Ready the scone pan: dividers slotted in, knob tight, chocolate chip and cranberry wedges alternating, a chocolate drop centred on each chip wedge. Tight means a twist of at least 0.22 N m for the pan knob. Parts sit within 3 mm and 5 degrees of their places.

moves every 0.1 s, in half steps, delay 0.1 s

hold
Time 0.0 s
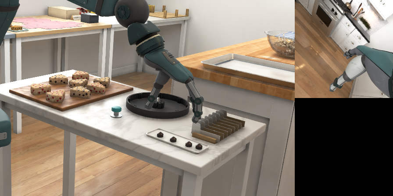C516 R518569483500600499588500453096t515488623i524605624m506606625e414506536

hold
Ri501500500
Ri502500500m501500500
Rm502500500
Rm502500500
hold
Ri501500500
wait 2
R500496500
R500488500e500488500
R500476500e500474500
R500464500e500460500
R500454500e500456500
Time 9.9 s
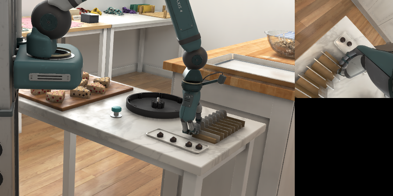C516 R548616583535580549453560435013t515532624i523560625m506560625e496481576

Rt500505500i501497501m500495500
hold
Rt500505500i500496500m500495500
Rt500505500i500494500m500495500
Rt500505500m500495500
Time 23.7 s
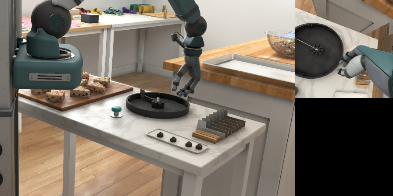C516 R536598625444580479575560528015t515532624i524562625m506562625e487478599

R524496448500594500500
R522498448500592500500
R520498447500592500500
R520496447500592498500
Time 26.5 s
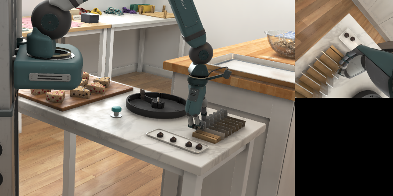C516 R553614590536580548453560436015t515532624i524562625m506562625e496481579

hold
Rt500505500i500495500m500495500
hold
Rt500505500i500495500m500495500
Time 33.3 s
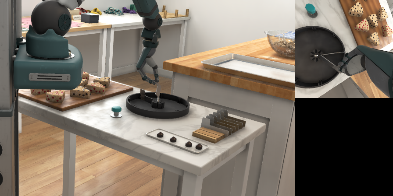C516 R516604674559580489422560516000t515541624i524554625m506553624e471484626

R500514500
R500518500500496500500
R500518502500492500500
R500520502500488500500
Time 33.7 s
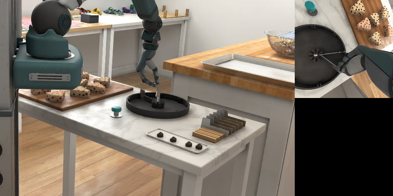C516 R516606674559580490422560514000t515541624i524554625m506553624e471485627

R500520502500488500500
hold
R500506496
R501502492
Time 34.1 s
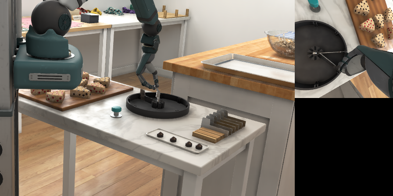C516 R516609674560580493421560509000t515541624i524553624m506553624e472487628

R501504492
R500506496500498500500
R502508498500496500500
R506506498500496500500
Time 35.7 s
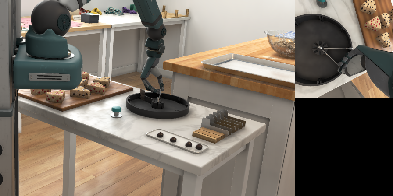C516 R521613674560580496420560505001t515537625i524553625m507554623e476491629

Rt501520492i498496498
Rt501515495i499497499m499494498
R504500500t500505498i500499499m500498499
R502498500t500499500i501501500m500501500
R502490500t500497500i501503500m500503500
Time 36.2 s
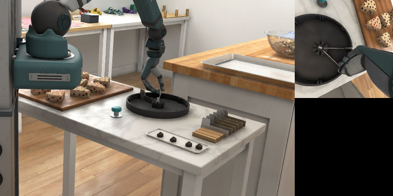C516 R521613674560580496420560505002t515536625i524553624m507554623e476491629

R502480500500502500500t500495500i500505500m500505500
R502460496500510500500t500495500i500507501m500506501
R503444492500522500500t501497500
R509448483500540500500i500503501
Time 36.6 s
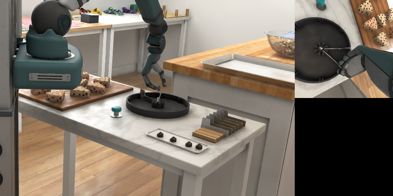C516 R522607673560580493421560509013t514532625i524559625m507559624e475488627

R516464475500558500500m500501501
R523482468500576500500t500501500m500501501
R525492462500586500500
R529496458500590500500
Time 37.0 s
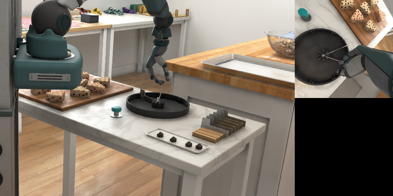C516 R525601667551580468432560542014t515532625i524561625m507561625e475484623

R531496458500592500500
R531498458500592500500
R529498458500592500500i500501500
R529498456500590500500
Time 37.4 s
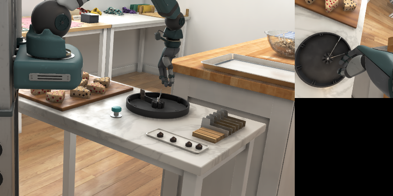C516 R530600657521580444472560575014t515532625i524561625m507561625e480485619

R529496456500590500500
R530496454500592500500
R530496452500592500500
R530498450500590498500
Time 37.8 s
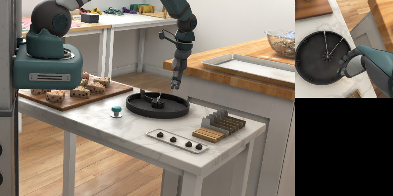C516 R534599648482580442523560576014t515532625i524562625m507561625e485485614

R528498450500590498500
R528496448500592500500
R526496448500592500500
R526496446500592500500
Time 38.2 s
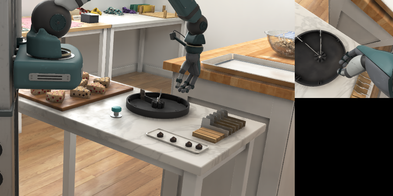C516 R539599638451580465564560547014t515532625i524562625m507561625e489483606

R522496446500590500500
R522496446500590500500
R520498445500590500500
R518498443500592500500
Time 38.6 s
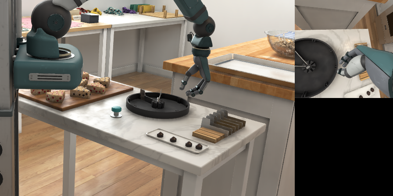C516 R543598628440580501580560498014t515532625i524562625m507561625e491481599

R516498443500592500500
R516496445500592500500
R516496447500590500500
R514496447500590500500
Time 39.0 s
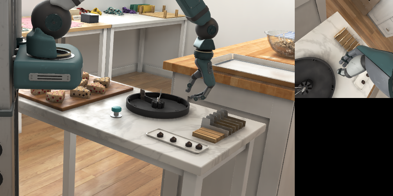C516 R547598618453580538562560450014t515532625i524562625m507561625e490478591

R512496445500590500500
R512498447500592500500
R512498449500592500500
R512498451500592500500
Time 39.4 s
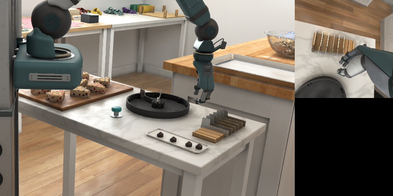C516 R551597608486580558519560422014t515532625i524562625m507561625e489475586

R512498451500590500500
R511502455500584500500
R511510461500576500500
R510526471500560500500
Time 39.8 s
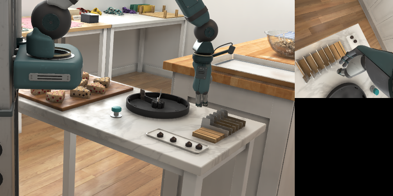C516 R555597598522580556471560426014t515532625i524562625m507561625e488474582

R508538481500542500500
R503530490500522500500
R500512496
hold
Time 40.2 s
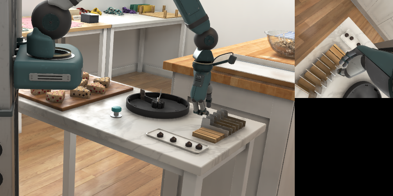C516 R557603594536580548453560436014t515532625i524562625m507561625e492476581

hold
R504516506500500502500
R507532511500502502500
R505538510
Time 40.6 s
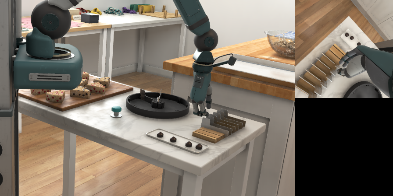C516 R557605595535580548452560436014t515532625i524562625m507561625e492477581

R504534506
R502530502
R500528500
R498518500
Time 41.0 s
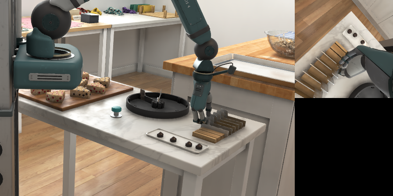C516 R558612596536580548452560436014t515532625i524562625m507561625e497482583

hold
hold
hold
Rt500506500i499495500m500495500
hold
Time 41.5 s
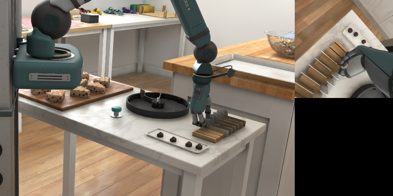C516 R558614596536580548452560436014t515532625i524562625m507561625e498483583

Rt500506500i500494500m500495500
Rt500506500i500494500m500495500
Rt500501500i500494500m500499500
Rt500505498i499498499m500498499
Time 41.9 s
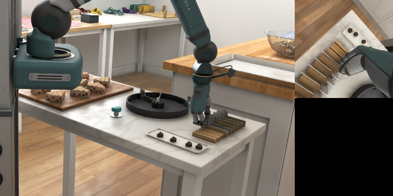C516 R558613596536580548452560436005t515537625i524557626m507557626e498483583

R502500500t501510496i499498498m499497498
Rt501511496i499498498
R500500500500500496500t501509497i499497498m499496498
R498500502503500488500
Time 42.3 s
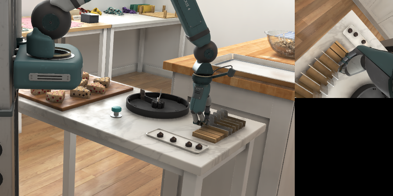C516 R558613596535580548452560436003t515539624i524556625m506557625e498483583

R496500504504500480500t501507498i499496499
R496494504503500482500m500495498
R498490502
R500488500
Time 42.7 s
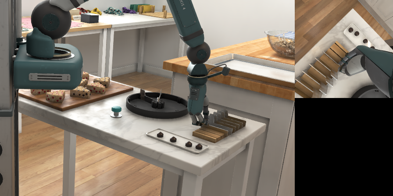C516 R557613596543575549458565437002t516540624i523556626m506557625e496481583

R498488498
hold
Rt500505498i499495498
hold
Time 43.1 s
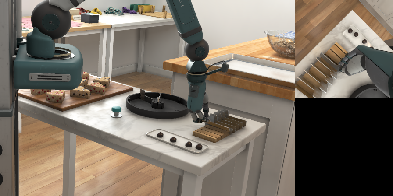C516 R557611596544575549459566437000t516541624i523556625m506554624e494479582

Rt499506498
Rt500507498
R498494498t500513495i499493497m500495498
R498484496t501517493i499491497m500493497
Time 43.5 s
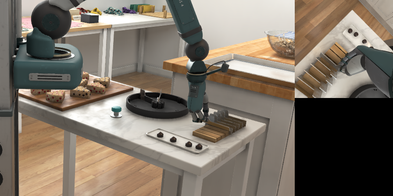C516 R557611596544575549459566437000t515541624i523555625m506554624e494479582

R498470494499500510500t501517493
R498458496496500520500
R500452506497484518500i498491496
R497452518497464508500
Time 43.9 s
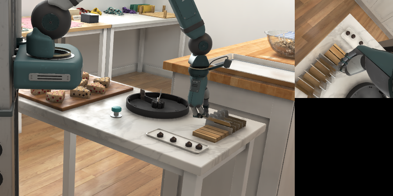C516 R556605595539578549454562436000t515542624i524554625m507554624e492477582

R493464534500442502500
R495476544500426500500
R496490550500414500500
R496494554500410500500
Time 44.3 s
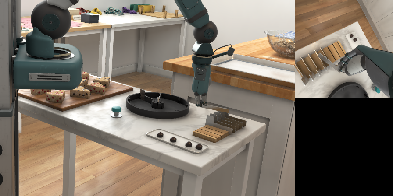C516 R554598601516580558478560423000t515542624i524554625m507554624e489474583

R494496556500408500500
R494496558500408500500
R493496560500406500500
R493496560500406500500
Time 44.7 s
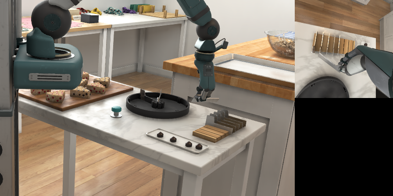C516 R552597613477580556529560426000t515542624i524554625m507554624e490476587

R491496560500408498500
R491496562500408498500
R489496561500408500500
R487496561500406500500
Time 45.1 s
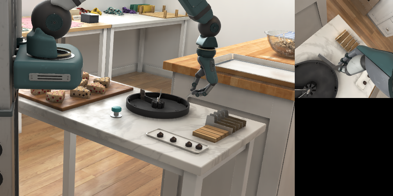C516 R549596624448580530569560460000t515542624i524554625m507554624e491479594

R485496561500408500500
R483496561500408500500
R483496563500408498500
R483496561500406498500
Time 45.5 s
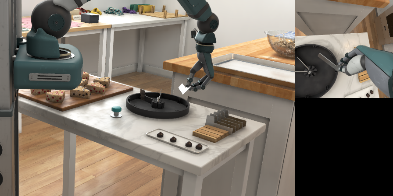C516 R546595637441580487578560517000t515542624i524554625m507554625e491484603

R481494561500406500500
R477496558500408500500
R475496558500408500500
R476496556500408500500
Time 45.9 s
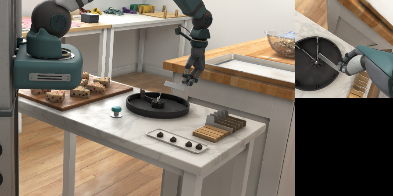C516 R543595647458580457556560557000t515542624i524554625m507554625e489486610

R476496554500408500500
R476498552500408500500
R476496552500408500500
R474498550500408500500
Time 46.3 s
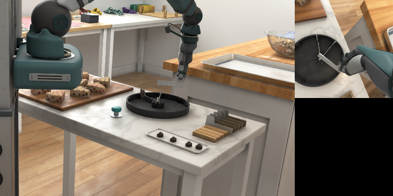C516 R539594658494580440509560579000t515542624i524554625m507554625e486488617

R477506542500420500500
R481518535500432500500
R488538525500452500500
R493554514500472500500
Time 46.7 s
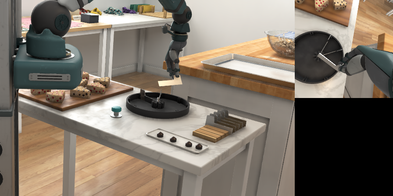C516 R536595667528580447464560571000t515542624i524554625m507554625e482490622

R498544506500488500500
hold
hold
R500498498500500500500t502516494m499492496
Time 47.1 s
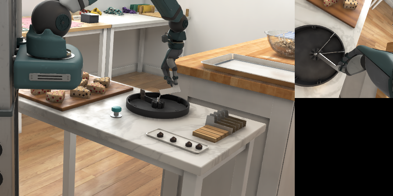C516 R535603669534580451455560566000t515542624i524554625m507554625e483494625

R500500500
Rt502514495i497492497m499493497
R498502498500498500500t501511496i498494498m499495498
R496506494500494500500t501509497i498495498m499496498
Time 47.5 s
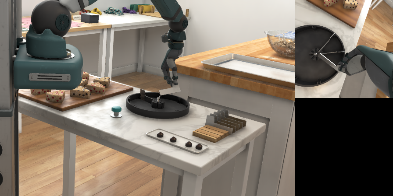C516 R535603669534580451454560566000t516542624i524554625m507554624e483494625

R494514494t501507497i499495498m499497498
R496520496t501506498
R494516498t500506498i499496498m499498499
R490506497t500505498
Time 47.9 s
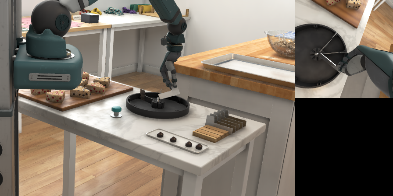C516 R534607668536580452453560564000t516541624i523554625m506554624e483495626

R490498497
R492498497t500505499i500496499
R496500500i500497499
hold
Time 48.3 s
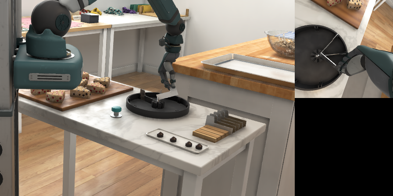C516 R533607668536580452453560564000t515540624i524554625m506554624e482494625

R498500500m500499500
hold
Rt500505498
Rt500504498
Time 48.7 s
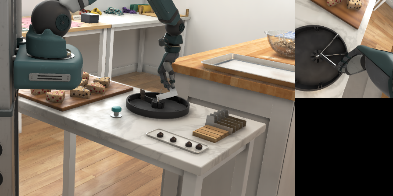C516 R532607668536580452453560564000t515540624i524555625m506555625e482494626

Rt500505498i499496499m500497499
R502496502t501511496i498493498m500495497
R506494504t502517493i498491496m500492496
R512486507500506500500i498491496m500493496
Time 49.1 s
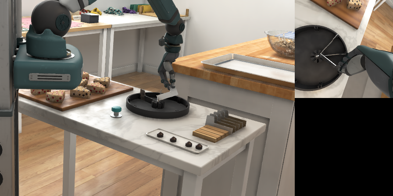C516 R533606668536580452453560564000t515540624i523554625m506553624e482494626

R517478507500512500500t502517493
R514480505500510500500
hold
R502498500
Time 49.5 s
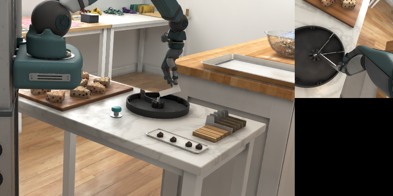C516 R535603669533580450457560567000t515541624i523554625m507553624e483494625

hold
hold
R498500498500496500500
R498504496500490500500
R498508498
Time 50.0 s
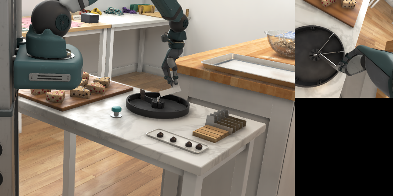C516 R535603669533580450456560567000t515541624i523554625m507553624e483494625

R500512498500496500500
R500516500
R500516498
R500514500500498500500
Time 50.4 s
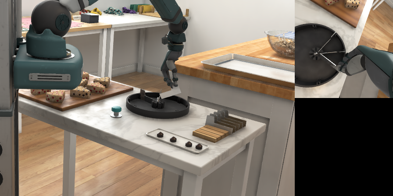C516 R535605669535580451453560565000t515541624i523554625m507553624e483495626

R500512500
R500514500500496500500
R500514500
R498508498500498500500
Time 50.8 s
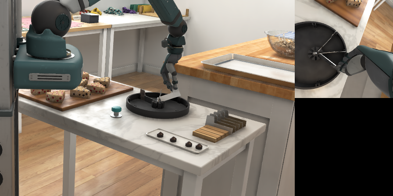C516 R535608669536580452452560564000t515541624i523554625m507553624e484497626

R496504498
R496502496
R496502496
R498504498500498500500
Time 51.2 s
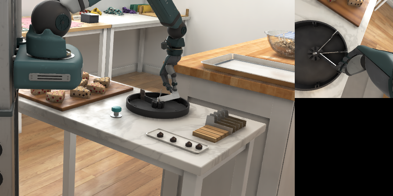C516 R535610669536580452452560564000t515541624i523553624m507554624e484497627

R498508498500496500500
R502506496500496500500
R507502492500496500500
R509500489500496500500
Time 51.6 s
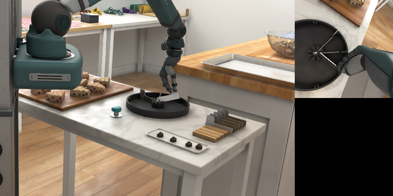C516 R535611669538580453451560563000t515541624i523553624m507554624e484497627

R509498489500494500500
R509498489
R509500489
R509504489
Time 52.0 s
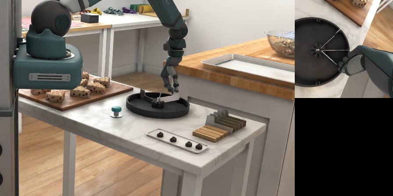C516 R537610667539580454449560561000t515541624i523553624m507554624e485497626

R509512491
R509516491
R509518491
R507514490
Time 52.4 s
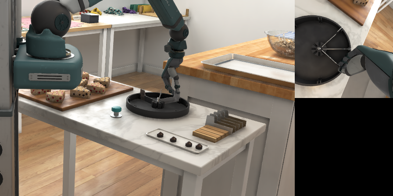C516 R538612666539580454448560561000t515539624i523553624m507554624e486498625

Rt501520493m499493498
hold
hold
R504502496t501513496i499496499m500496499
